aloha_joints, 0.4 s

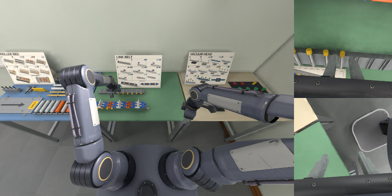R joints 25 5 30 127 -28 54 -46, 321 -233 191, 0 0 -100, -93 37 0, 67. L joints -3 52 -18 81 -6 26 -5, 627 267 54, 34 0 -94, 0 100 0, 26. Torso joints 584. Base. Head 0 53. Camera 47 0 740, 60 0 -80, 0 -100 0
[-0.055, 0.916, -0.317, 1.412, -0.097, 0.451, -0.079, 0.23, 0.445, 0.084, 0.529, 2.215, -0.493, 0.949, -0.799, 0.61, 0.584, 0.000, 0.000, 0.000, 0.000, 0.925]

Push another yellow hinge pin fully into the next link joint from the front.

[-0.051, 0.926, -0.316, 1.411, -0.096, 0.435, -0.079, 0.23, 0.445, 0.085, 0.529, 2.214, -0.494, 0.950, -0.799, 0.61, 0.584, 0.000, 0.000, 0.000, 0.003, 0.923]
